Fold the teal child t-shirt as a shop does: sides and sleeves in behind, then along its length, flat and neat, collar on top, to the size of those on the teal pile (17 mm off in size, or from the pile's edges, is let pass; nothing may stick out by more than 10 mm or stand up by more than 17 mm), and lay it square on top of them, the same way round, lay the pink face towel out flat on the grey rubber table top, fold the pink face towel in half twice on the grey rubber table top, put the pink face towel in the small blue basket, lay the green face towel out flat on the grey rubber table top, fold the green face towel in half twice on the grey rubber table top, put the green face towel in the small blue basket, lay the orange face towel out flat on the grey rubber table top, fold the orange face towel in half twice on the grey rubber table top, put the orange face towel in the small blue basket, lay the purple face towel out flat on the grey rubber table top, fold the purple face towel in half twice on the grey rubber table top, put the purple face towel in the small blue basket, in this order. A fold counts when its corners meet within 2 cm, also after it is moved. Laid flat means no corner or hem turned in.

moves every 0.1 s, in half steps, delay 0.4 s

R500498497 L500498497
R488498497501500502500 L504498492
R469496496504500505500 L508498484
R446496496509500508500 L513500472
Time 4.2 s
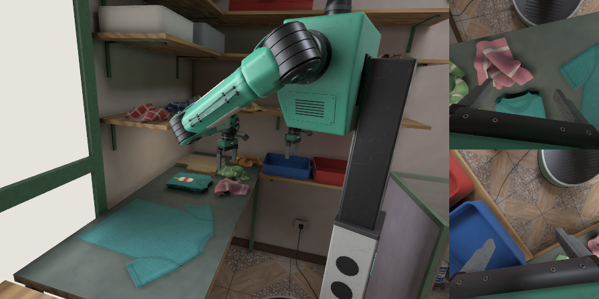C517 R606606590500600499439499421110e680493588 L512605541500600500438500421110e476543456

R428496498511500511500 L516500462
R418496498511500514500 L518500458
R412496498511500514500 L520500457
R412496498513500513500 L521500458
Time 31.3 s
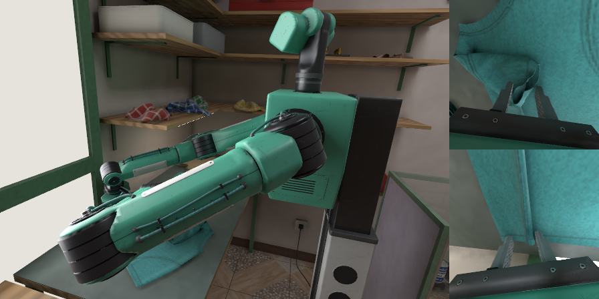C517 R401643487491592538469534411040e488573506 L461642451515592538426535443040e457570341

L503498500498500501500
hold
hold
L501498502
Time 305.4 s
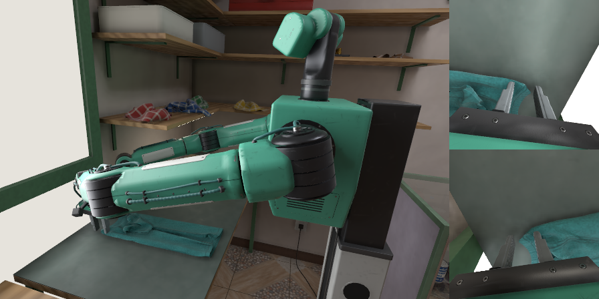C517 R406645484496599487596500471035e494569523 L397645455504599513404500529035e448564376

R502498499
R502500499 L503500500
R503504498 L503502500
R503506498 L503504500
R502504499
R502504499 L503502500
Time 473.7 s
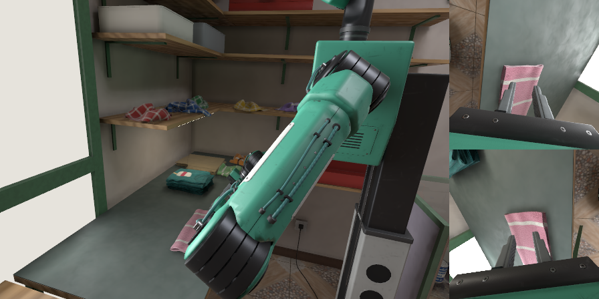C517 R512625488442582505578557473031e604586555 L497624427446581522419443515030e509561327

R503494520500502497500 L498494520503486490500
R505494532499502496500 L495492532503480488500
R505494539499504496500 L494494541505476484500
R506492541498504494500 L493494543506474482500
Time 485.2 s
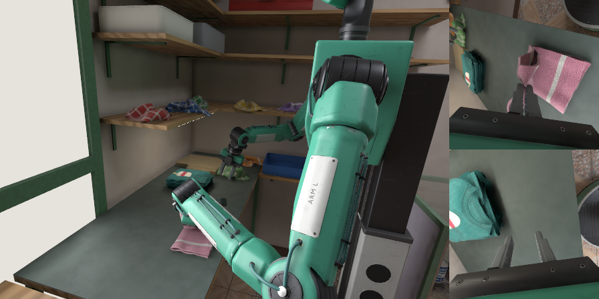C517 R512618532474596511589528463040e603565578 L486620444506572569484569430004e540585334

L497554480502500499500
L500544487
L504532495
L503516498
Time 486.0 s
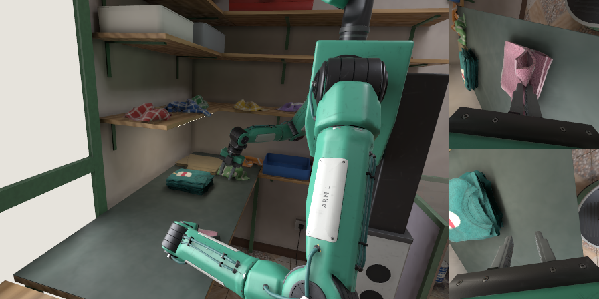C517 R511618532474596511589528463040e603565578 L483639434508564577486577438004e547585330

hold
hold
hold
L503500500
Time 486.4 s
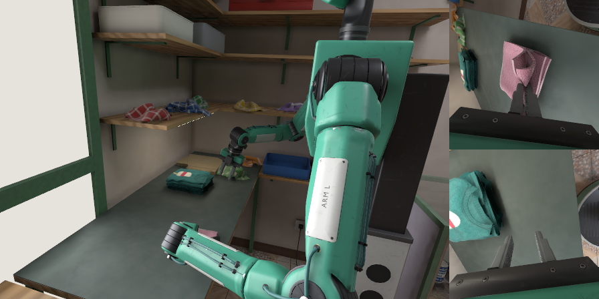C517 R511618532474596511589528463040e603565578 L483639434508564577485577438004e547585330

hold
hold
L503498500
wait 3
L498498501504500499500
L497496502512500499500
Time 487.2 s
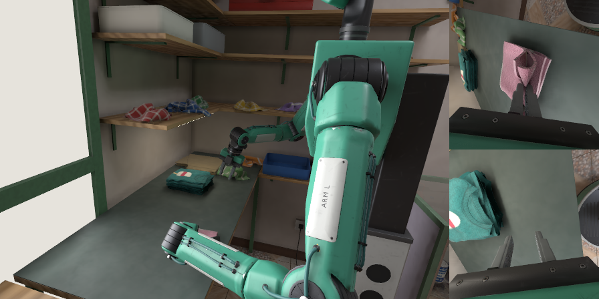C517 R511618532474596511589528463040e603565578 L484639434508564577485577438004e547585330

L494492502518498496500
L492492503519498495500
L492494503516500498500
L495494504512500499500
L498496501507500499500
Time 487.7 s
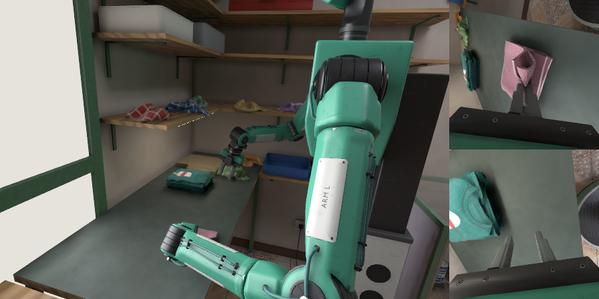C517 R511618532474596511589528463040e603565578 L483639434509561579486579441004e548586331

L502498499503500500504
hold
hold
hold
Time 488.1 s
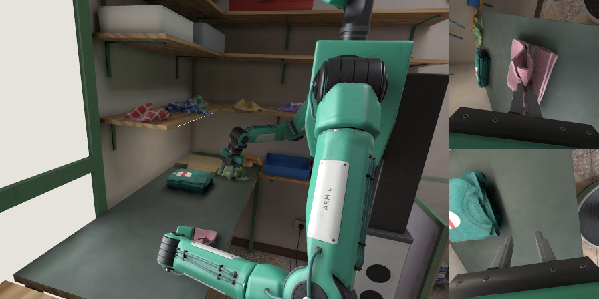C517 R511618532474596511589528463040e603565578 L481637435510551586488586450004e549587333

hold
L502496503500500500510
L501494504499500498514
L499494496
L498494484497500500503
L495494474496500501500
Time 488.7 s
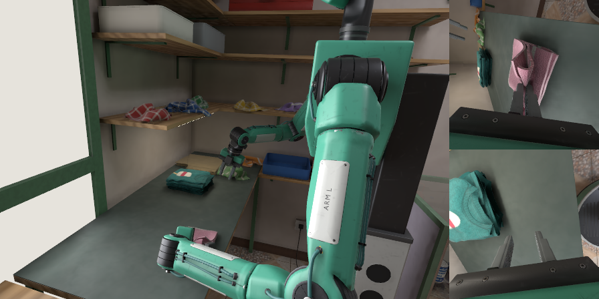C517 R511618532474596511589528463040e603565578 L481637435510550586488587451004e549587334

L491494466494500502503
L491492459491500502500
L491488456488500504500
L490482457484500505500
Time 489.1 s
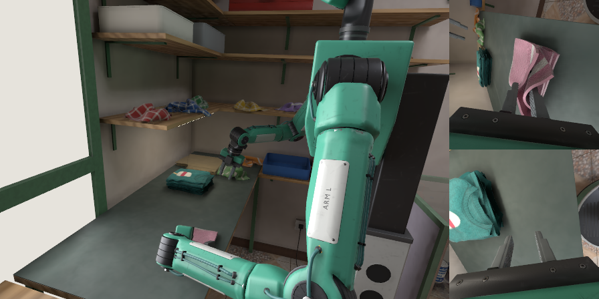C517 R511618532474596511589528463040e603565578 L481636434510551586489586450021e549587333

L492474461479500506505
L496464462476498508500
L501458466475496510500
L504462476478498507500
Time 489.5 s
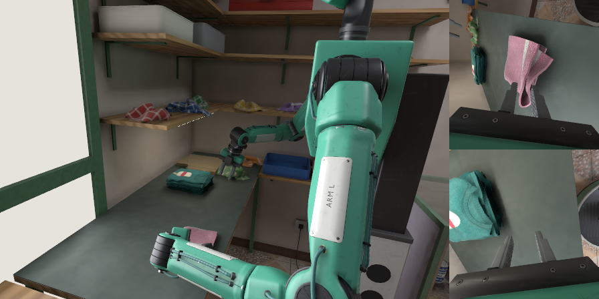C517 R511618532474596511589528463040e603565578 L479635426509557582487582444024e548583327

L506470485484498505500
L504482492492500503500
hold
L501498502500500500500
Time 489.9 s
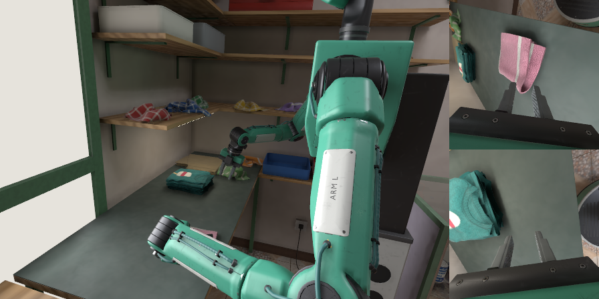C517 R511618532474596511589528463040e603565578 L477629418505569572484572433029e545575317

hold
hold
L505504504494500502500
L508510507487502503500
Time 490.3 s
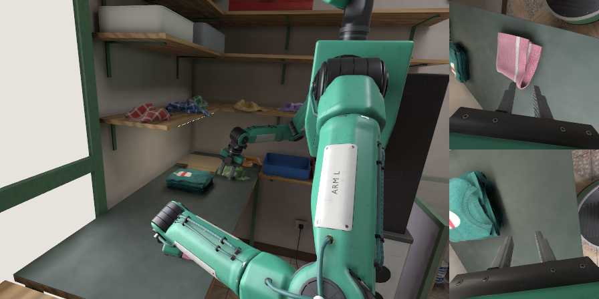C517 R511618532474596511589528463040e603565578 L478624415502576565482564425029e544572314

L511516511480502503500
L513518513474502505497
L513520513472502507500
L513520513472502507500
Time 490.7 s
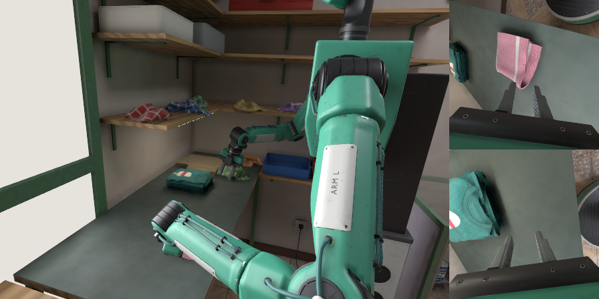C517 R511618532474596511589528463040e603565578 L478625416501577564482563424029e543572315

L512520516474502505500
L513518513472502504496
L513518513471502505500
L511518514472502507500
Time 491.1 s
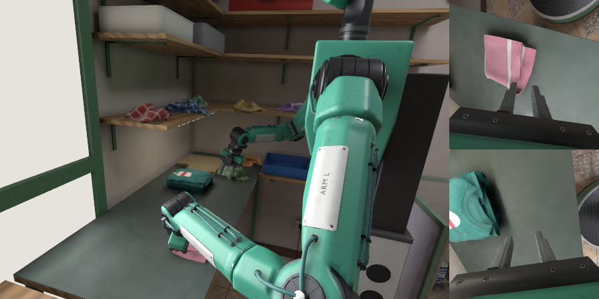C517 R511618532474596511589528463040e603565578 L481629418499587549479547414026e540574319

L511514511478502504500
L508508507487502503500
L504502502494500502500
hold
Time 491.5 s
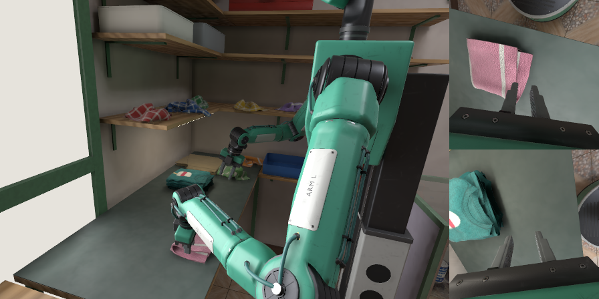C517 R511618532474596511589528463040e603565578 L483633422496596529477528407022e536579327

hold
L502500499
hold
hold
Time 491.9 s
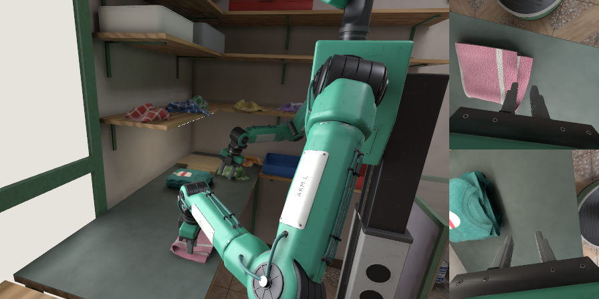C517 R511618532474596511589528463040e603565578 L484636423494598518475516404022e534581332

L503514500
L506528501499500498500
L506534501
L503532500
L503520500
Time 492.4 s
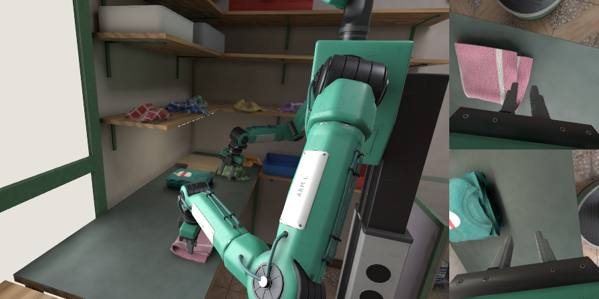C517 R511618532474596511589528463040e603565578 L484636423493598518475516404022e534582332

hold
hold
hold
hold
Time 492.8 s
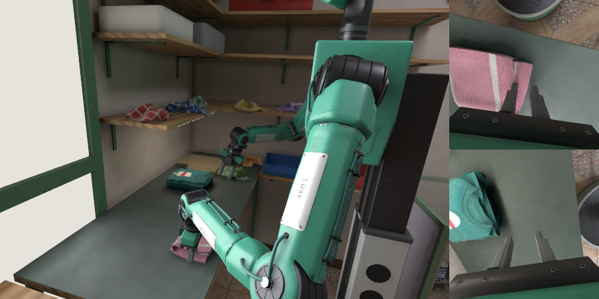C517 R511618532474596511589528463040e603565578 L485644424494598517476516404022e535583334

L502500499
L502502499
L501504502
L501504502
hold
L502502499
hold
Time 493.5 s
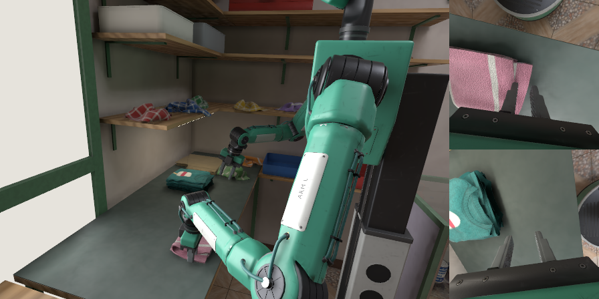C517 R511618532474596511589528463040e603565578 L485644424494598518476516404022e535583334

L502502499
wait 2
L501502502500502500494
L502502503
L504502505498500501494
L502502506
